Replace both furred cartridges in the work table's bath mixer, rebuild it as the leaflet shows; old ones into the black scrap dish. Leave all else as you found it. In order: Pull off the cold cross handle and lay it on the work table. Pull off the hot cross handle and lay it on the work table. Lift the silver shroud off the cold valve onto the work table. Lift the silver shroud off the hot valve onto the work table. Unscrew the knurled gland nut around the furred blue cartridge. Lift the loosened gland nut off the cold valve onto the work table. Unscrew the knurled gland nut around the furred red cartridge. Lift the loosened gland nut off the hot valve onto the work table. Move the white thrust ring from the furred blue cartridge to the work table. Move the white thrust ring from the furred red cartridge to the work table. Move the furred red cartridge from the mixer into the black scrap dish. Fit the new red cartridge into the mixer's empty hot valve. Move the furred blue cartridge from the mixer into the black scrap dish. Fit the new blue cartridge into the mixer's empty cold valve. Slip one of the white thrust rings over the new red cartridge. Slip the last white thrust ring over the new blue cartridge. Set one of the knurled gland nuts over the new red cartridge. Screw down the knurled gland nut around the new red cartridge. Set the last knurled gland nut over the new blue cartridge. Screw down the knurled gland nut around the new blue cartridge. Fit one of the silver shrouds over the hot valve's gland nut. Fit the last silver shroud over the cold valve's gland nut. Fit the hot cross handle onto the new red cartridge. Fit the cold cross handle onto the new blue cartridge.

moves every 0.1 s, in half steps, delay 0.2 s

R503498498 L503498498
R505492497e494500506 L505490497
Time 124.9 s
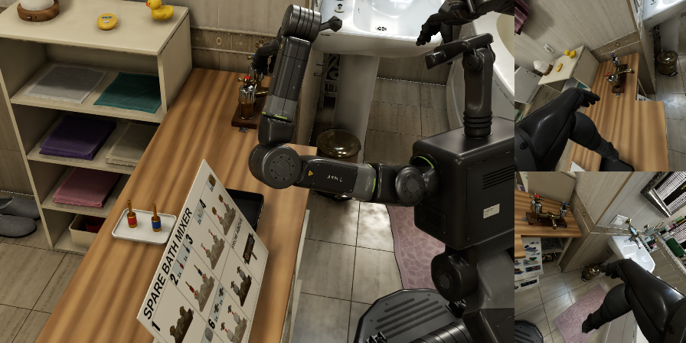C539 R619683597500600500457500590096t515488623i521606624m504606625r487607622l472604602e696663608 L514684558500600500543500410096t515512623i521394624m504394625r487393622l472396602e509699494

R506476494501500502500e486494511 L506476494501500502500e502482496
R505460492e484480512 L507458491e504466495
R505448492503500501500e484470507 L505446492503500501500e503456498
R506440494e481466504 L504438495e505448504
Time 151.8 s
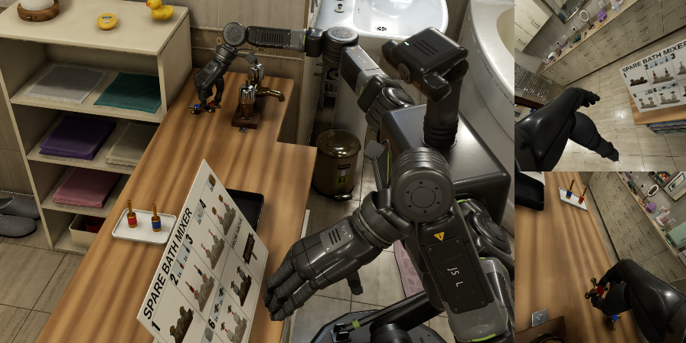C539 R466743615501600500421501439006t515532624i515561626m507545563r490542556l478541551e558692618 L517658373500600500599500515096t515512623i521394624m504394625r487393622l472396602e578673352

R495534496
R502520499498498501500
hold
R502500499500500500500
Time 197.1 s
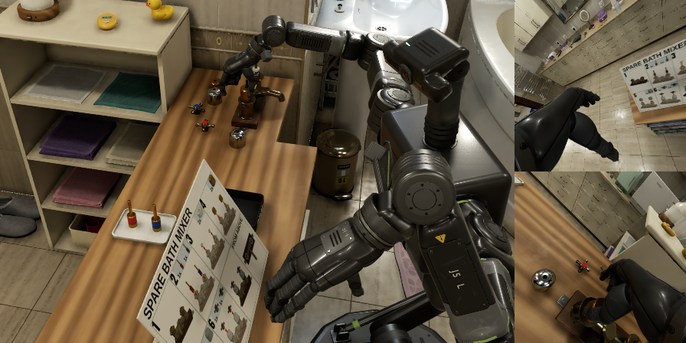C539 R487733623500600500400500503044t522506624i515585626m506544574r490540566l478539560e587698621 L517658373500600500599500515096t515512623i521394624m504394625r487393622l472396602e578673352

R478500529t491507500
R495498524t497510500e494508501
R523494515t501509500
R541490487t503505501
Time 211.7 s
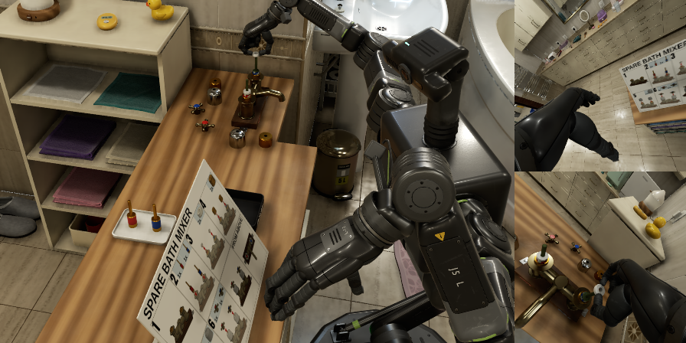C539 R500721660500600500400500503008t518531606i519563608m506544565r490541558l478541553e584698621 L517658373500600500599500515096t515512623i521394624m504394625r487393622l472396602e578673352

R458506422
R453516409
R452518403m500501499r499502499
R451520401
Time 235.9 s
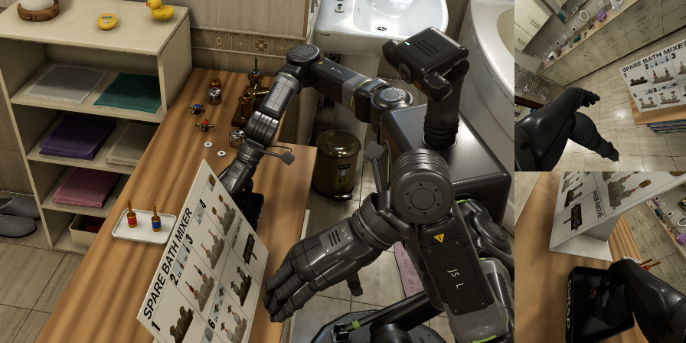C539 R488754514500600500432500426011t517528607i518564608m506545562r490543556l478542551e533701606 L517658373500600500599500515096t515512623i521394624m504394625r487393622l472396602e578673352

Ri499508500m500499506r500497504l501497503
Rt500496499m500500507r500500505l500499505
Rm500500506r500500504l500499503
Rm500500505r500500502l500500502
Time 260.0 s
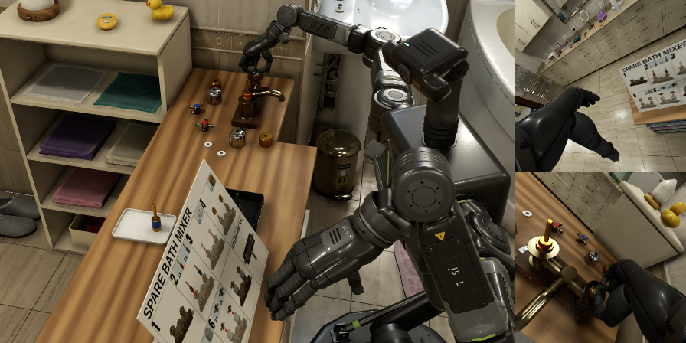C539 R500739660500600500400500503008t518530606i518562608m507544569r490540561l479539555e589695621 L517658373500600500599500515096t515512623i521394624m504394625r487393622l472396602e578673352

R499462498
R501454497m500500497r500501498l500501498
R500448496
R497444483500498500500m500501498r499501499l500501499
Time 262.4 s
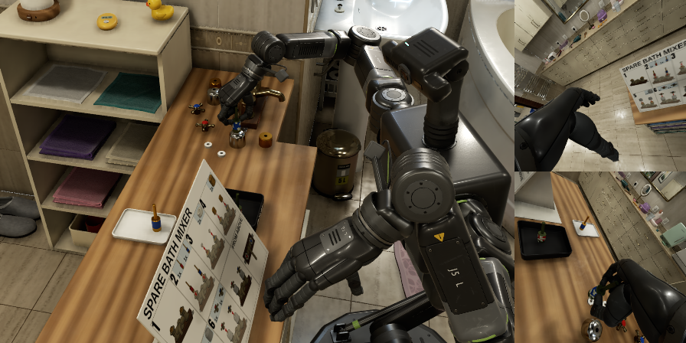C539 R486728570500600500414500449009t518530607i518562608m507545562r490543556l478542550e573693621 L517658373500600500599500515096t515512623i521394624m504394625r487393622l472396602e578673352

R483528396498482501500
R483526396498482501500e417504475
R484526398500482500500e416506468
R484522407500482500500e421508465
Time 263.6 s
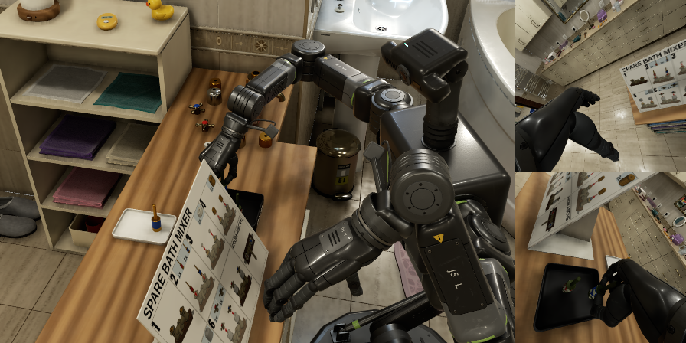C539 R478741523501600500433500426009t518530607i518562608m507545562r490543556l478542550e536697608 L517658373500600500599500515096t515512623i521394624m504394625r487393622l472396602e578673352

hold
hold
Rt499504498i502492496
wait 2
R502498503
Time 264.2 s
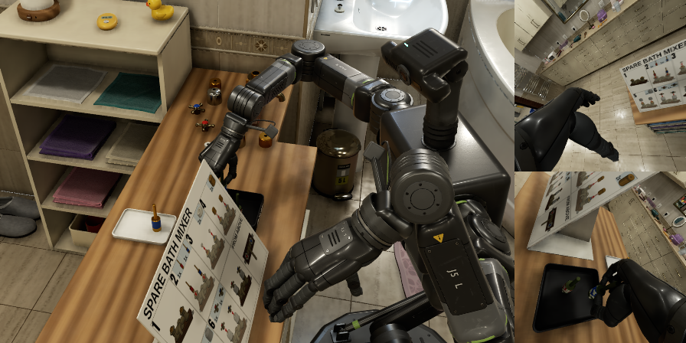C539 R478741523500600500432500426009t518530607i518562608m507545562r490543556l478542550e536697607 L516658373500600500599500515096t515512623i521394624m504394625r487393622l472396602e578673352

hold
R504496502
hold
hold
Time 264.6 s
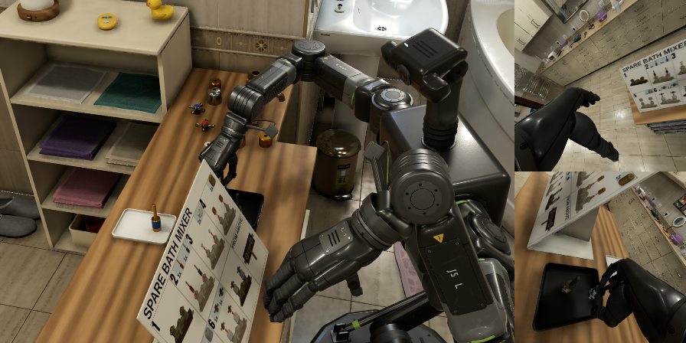C539 R478741523500600500432500426009t517530607i519562608m507545562r490543556l478542550e536697608 L516658373500600500599500515096t515512623i521394624m504394625r487393622l472396602e578673352

R501498502
R501504502
R503512501
R506522499
R511532498
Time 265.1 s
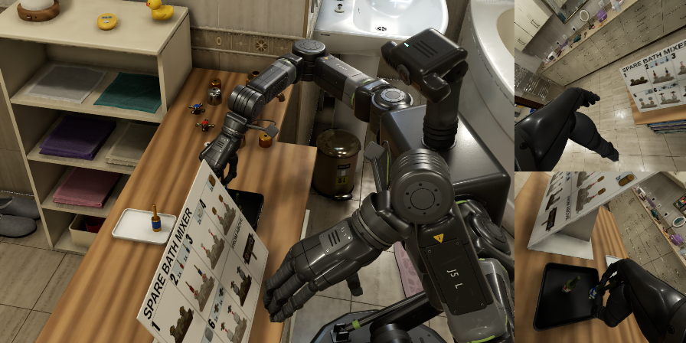C539 R478742523500600500432500426009t517530607i519562608m507545562r490543556l478542550e536697608 L516658373500600500599500515096t515512623i521394624m504394625r487393622l472396602e578673352

R509530499501500502500
R507518500
R504514500
R503522501
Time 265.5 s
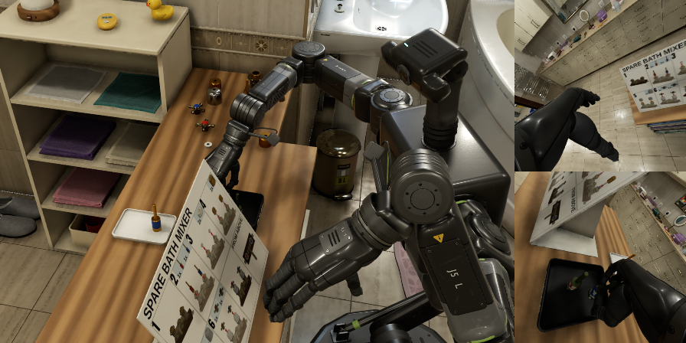C539 R480748523500600500432500426009t517530607i519562608m507545562r490543556l478542550e537699608 L516658373500600500599500515096t515512623i521394624m504394625r487393622l472396602e578673352

R500524500
R501518502
R500508500
R503502501
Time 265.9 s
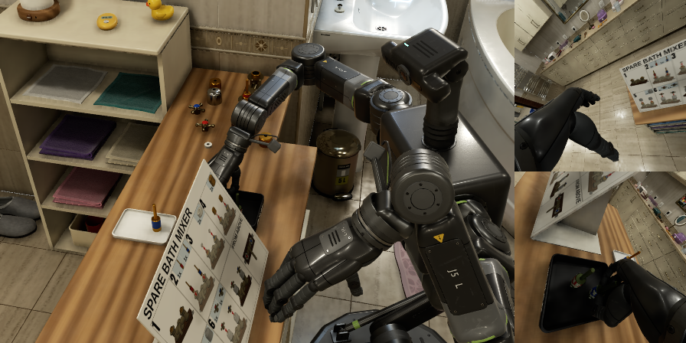C539 R480752523500600500432500426009t517530607i519562608m507545562r490543556l478542550e537701608 L517658373500600500599500515096t515512623i521394624m504394625r487393622l472396602e578673352

hold
R503498501
hold
Rt500502499i500496498
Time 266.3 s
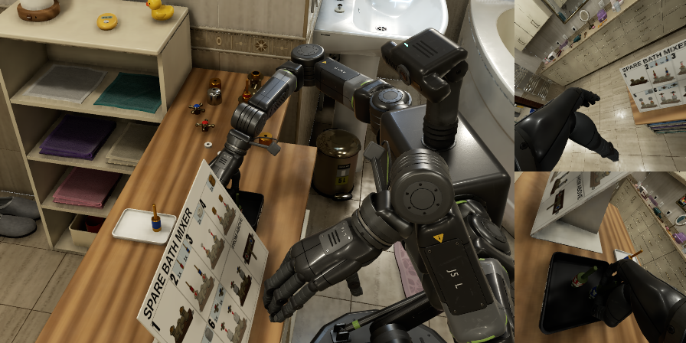C539 R480754523500600500432500426009t517530607i519562608m507545562r490543556l478542550e537701608 L516658373500600500599500515096t515512623i521394624m504394625r487393622l472396602e578673352

Rt500499500i500499500
Ri500501500
Rt500498500i500502500
Rt500498500i500502500
Rt500497500i500503499
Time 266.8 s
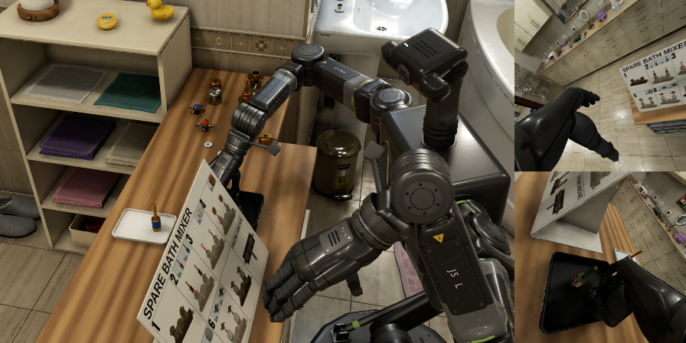C539 R480754523500600500432500426010t517529607i518563609m507545562r490543556l478542550e537701608 L516658373500600500599500515096t515512623i521394624m504394625r487393622l472396602e578673352

Rt499492499i499508499m500499504r500500503l500499503
Rt499494500m500498507r500499504
Ri499505500m500498507r500498507l501498506
Rt500499500i499502500m500500506l501499503
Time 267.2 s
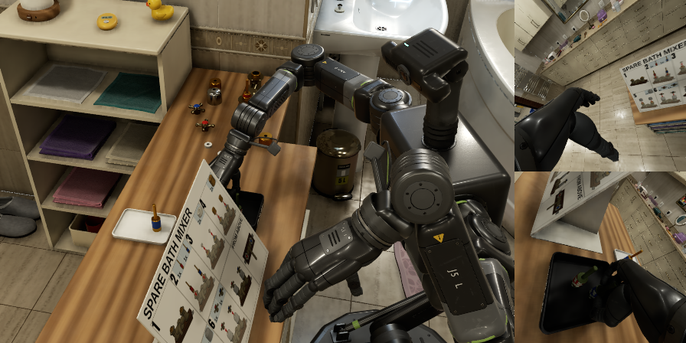C539 R480754523500600500432500426017t517525607i518568608m507545563r490543557l478541551e537701608 L516658373500600500599500515096t515512623i521394624m504394625r487393622l472396602e578673352

Rm500500505r500501503
Rr500500502l500500502
R501492502r500500502
R501482502r500499502
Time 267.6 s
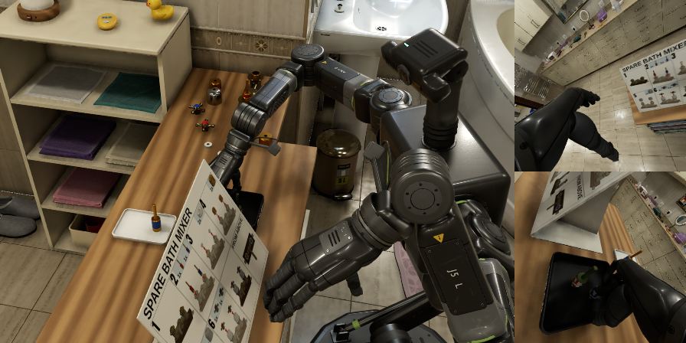C539 R480754523500600500432500426023t517521606i517573607m507543572r490541563l478540556e537701608 L516658373500600500599500515096t515512623i521394624m504394625r487393622l472396602e578673352

R503462501l500500502
R502440499
R500424500l501500501
R500416500e492472495
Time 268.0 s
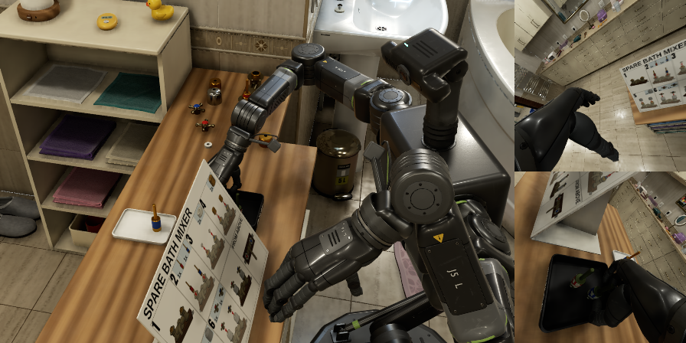C539 R480750523500600500432500426023t517521606i517573607m507543574r490540565l478539558e537700608 L516658373500600500599500515096t515512623i521394624m504394625r487393622l472396602e578673352

R490430494e485474490
R471456487
R451480476
R428496466
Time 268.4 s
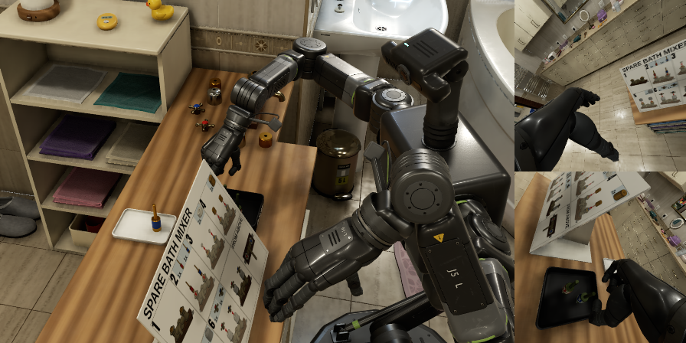C539 R479734522499600500432500426023t517521606i517573607m507543574r490540566l479539559e535695607 L517658373500600500599500515096t515512623i521394624m504394625r487393622l472396602e578673352

R414504458
R412506457
R412504457e441500435
R409504456e442498430
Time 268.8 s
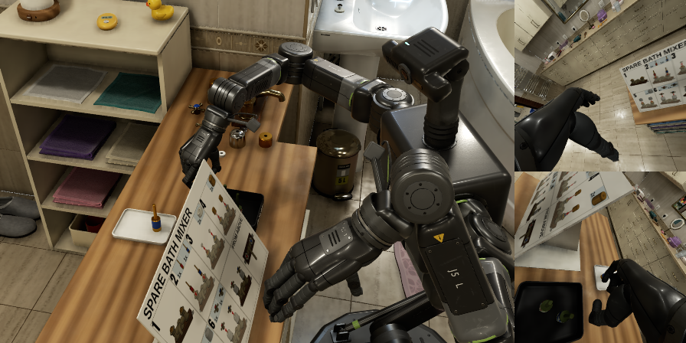C539 R465733515500600500433500426023t517521606i517573607m507543574r490540566l479539559e524695598 L516658373500600500599500515096t515512623i521394624m504394625r487393622l472396602e578673352

R415506460e449500430
R426508465
R445512474
R470518488
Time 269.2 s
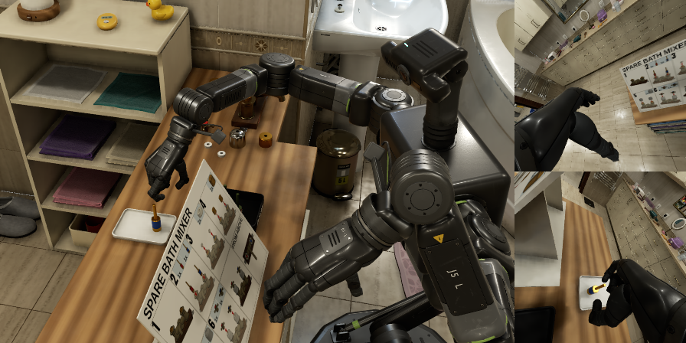C539 R446734506501600500433501426023t517521606i517573607m507543574r490540566l479539559e512696583 L516658373500600500599500515096t515512623i521394624m504394625r487393622l472396602e578673352

R489516497
R498508501
hold
hold
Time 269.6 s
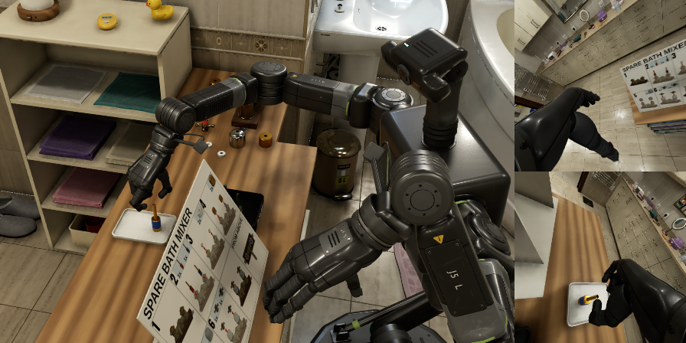C539 R438738502500600500433500426023t517521606i517573607m507543574r490540566l479539559e508697576 L516658373500600500599500515096t515512623i521394624m504394625r487393622l472396602e578673352

hold
hold
R500506504t501505500i501495500
R500516507
R499534510t500504500
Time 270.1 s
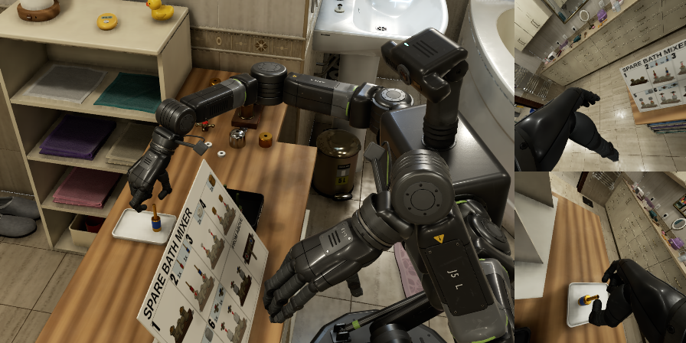C539 R438738502500600500432500426022t517521606i517573607m507543574r490540566l479539559e508697576 L517658373500600500599500515096t515512623i521394624m504394625r487393622l472396602e578673352

R498548513t500498500i500499500
R499556510t500501499i500498499m500500499r500500499l500500499
R499554505t500502500i500499500m500500501r500500501l500499500
R501540502t500501500i500498500m499500500r500499500
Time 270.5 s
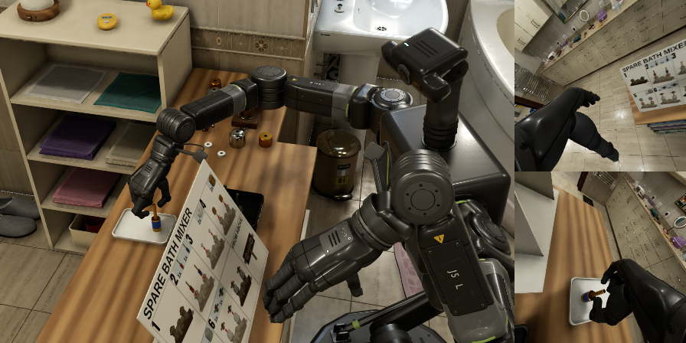C539 R437746504500600500432500426017t517524606i517568607m507543574r490540566l479539559e508701577 L516658373500600500599500515096t515512623i521394624m504394625r487393622l472396602e578673352

R503524501t500501501i500500501m500500501r500500501l500500501e500506500
R503508501e500498500
hold
R501498502
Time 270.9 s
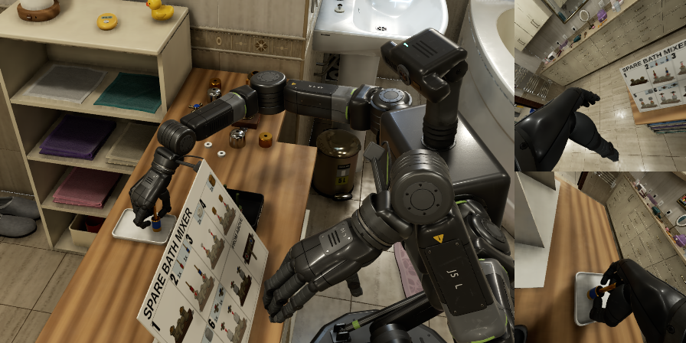C539 R437754504500600500432500426014t517526607i517567608m506543574r490540566l479539560e509705577 L516658373500600500599500515096t515512623i521394624m504394625r487393622l472396602e578673352

hold
Rt500503499i500497500
Rt500505499i500495500
Ri500495500
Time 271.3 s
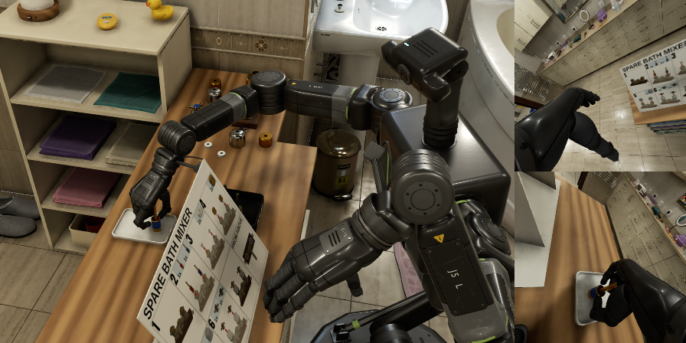C539 R437755504500600500432500426014t517526607i517567608m507543574r490540566l479539560e509705577 L516658373500600500599500515096t515512623i521394624m504394625r487393622l472396602e578673352

Ri501495500
Rt500499500i500498499r500500499
Rt501502498i501496497m500500498r500500498l500500498
Rt501505497i501495496m500500497r500500497l501500497
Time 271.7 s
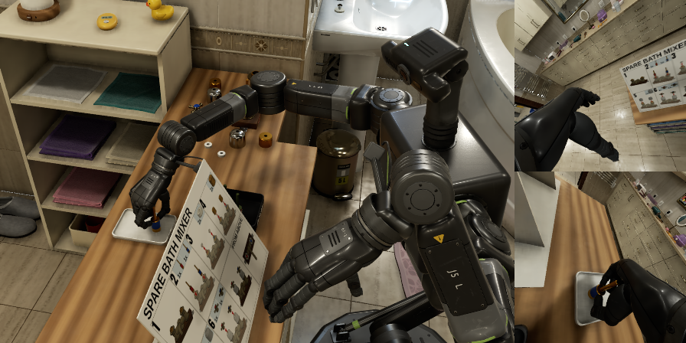C539 R437755504500600500432500426009t517529607i518563609m507543574r490540566l479539560e509705577 L516658373500600500599500515096t515512623i521394624m504394625r487393622l472396602e578673352

Ri501496498m500500497r500500497
R503494501t500506498i501494498m500500497r500500497l501501497
R503484501m500500497r500500497
R502470503m500500497r500500497l500500498
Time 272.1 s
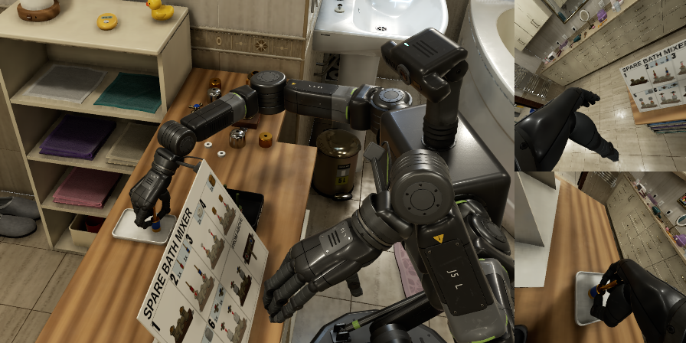C539 R437755504500600500432500426008t518530606i518563607m507543571r490540563l479539557e509705577 L516658373500600500599500515096t515512623i521394624m504394625r487393622l472396602e578673352

R503452505i501493497m500500497r500500497l500500498
R505440513500502500500
R515448537499506498500m500500497r500501497l500501498
R526464564499510498500
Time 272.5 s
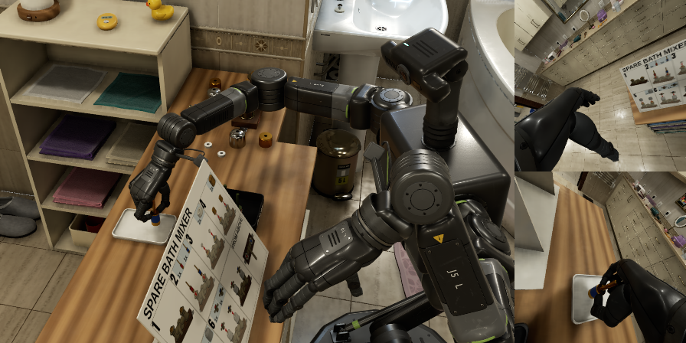C539 R438748504500600500432500426008t518531606i518562608m507543567r490540559l479540554e509703578 L516658373500600500599500515096t515512623i521394624m504394625r487393622l472396602e578673352

R536476584500512500500m500500497l500501498e545486568
R540478595500514500500m500501498r500501499e556484574
R541480601500516500500
R541480601499516498500
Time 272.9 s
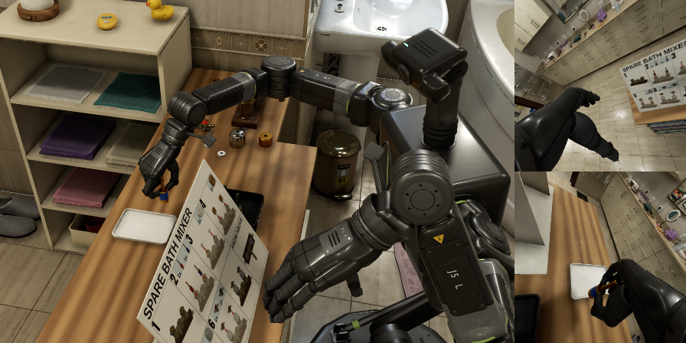C539 R443741518499600500427500432008t518531606i518562608m507543564r490541557l478541552e515699588 L516658373500600500599500515096t515512623i521394624m504394625r487393622l472396602e578673352

R543480600499516498500m500501499r499501499
R542480598500516500500
R541480601502516499500
R541478601502514499500
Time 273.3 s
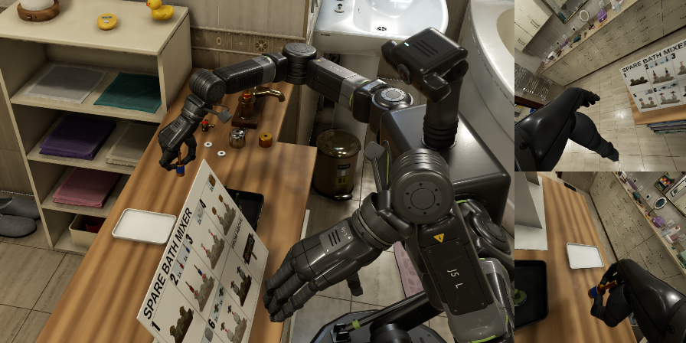C539 R452737539500600499419499441008t518531606i518562608m507545563r490542556l478541551e529697603 L517658373500600500599500515096t515512623i521394624m504394625r487393622l472396602e578673352

R542478598500514500500
R543478600499516498500
R543478600499516498500
R541478601500516500500
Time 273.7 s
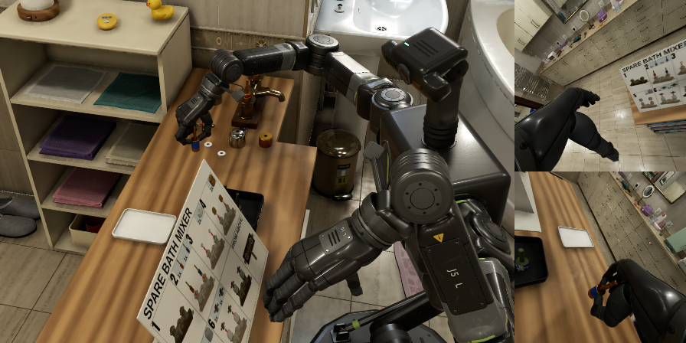C539 R460733561499600500413499451008t518531606i518562608m507545562r490542556l478541551e545696613 L516658373500600500599500515096t515512623i521394624m504394625r487393622l472396602e578673352

R543478600502516499500
R541480597502516499500
R542480598500516500500
R540480599500516500500
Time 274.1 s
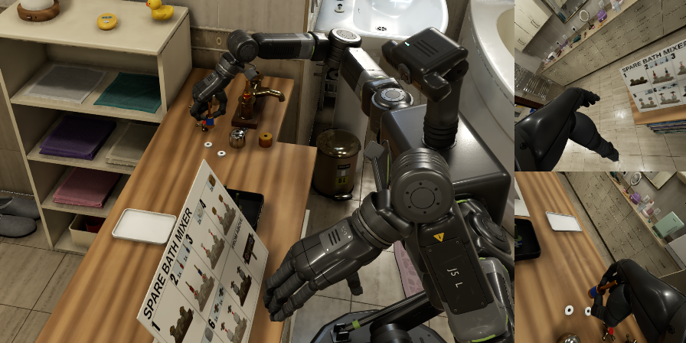C539 R469729582500600500408500461008t518531606i518562608m507545562r490542556l478541551e561694619 L517658373500600500599500515096t515512623i521394624m504394625r487393622l472396602e578673352

R541478601500516500500e553502508
R542478598500516500500
R541478597500516500500
R542480598501516497500
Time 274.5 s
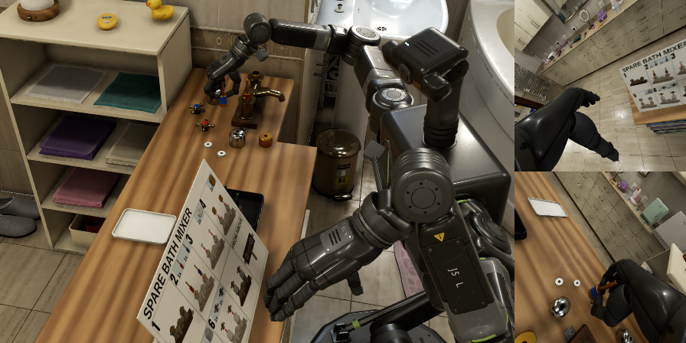C539 R477725604499600500404499472008t518531606i518562608m507545562r490542556l478541551e574693621 L517658373500600500599500515096t515512623i521394624m504394625r487393622l472396602e578673352

R539486598502514499500
R540490599500516500500
R542500598500516500500
R542508598502516499500e521506499
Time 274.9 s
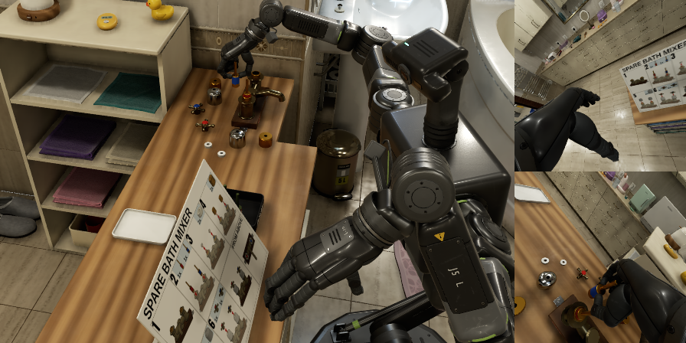C539 R486722625500600500401500483008t518531606i518562608m507545562r490542556l478541551e582693621 L517658373500600500599500515096t515512623i521394624m504394625r487393622l472396602e578673352

R540512599502516499500e513510499
R538514596500516500500
R537518590500514500500
R532518577502512499500
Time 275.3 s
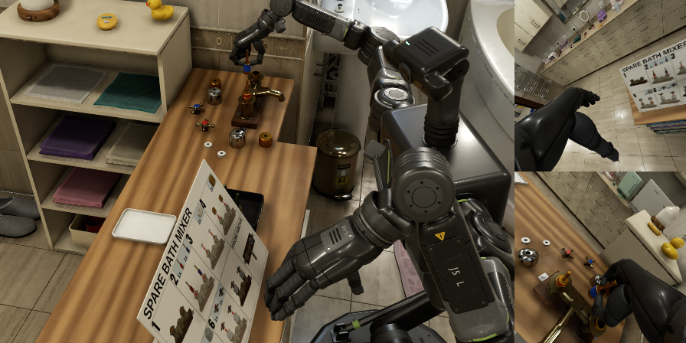C539 R494723646500600499400500495008t518531606i518562608m507545562r490542556l478541551e587694621 L517658373500600500599500515096t515512623i521394624m504394625r487393622l472396602e578673352

R521518548502508499500
R510518520
R503512505503502501500
hold
